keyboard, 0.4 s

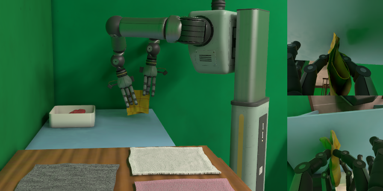R 20 278 1955, -13 99 -2, 9 -1 -100, 0, tips 0 -16 145, 23 77 145, 0 2 146, -23 77 145. L -68 330 1947, 30 95 3, -9 0 100, 0, tips 0 10 146, 23 -77 145, 0 -8 149, -23 -78 145. Base. Camera 425, 0 15 99, 100 0 0

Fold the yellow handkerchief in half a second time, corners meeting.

R> f15 w3 x1 L> d3 f20 w6 k1 j1
